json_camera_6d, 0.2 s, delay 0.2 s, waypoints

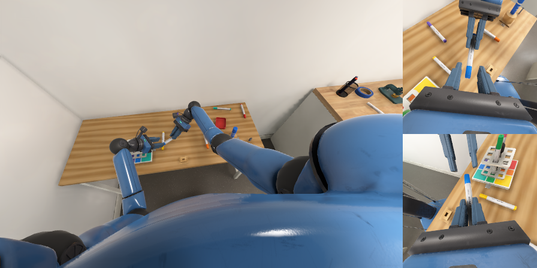R -175 13 844, -60 76 25, -65 -65 39, 15. L -245 48 786, 54 -3 84, 65 65 -39, 38. Base. Camera 872, 0 -52 -86
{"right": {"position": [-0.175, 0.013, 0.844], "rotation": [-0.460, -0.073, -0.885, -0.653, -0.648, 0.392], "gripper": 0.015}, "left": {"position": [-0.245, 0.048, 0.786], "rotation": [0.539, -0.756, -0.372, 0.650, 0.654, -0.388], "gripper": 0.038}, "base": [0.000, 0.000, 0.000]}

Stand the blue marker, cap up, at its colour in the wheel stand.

{"right": {"position": [-0.175, 0.013, 0.844], "rotation": [-0.459, -0.072, -0.885, -0.653, -0.648, 0.392], "gripper": 0.000}, "left": {"position": [-0.238, 0.056, 0.813], "rotation": [0.534, -0.762, -0.368, 0.655, 0.647, -0.390], "gripper": 0.038}, "base": [0.000, 0.000, 0.000]}
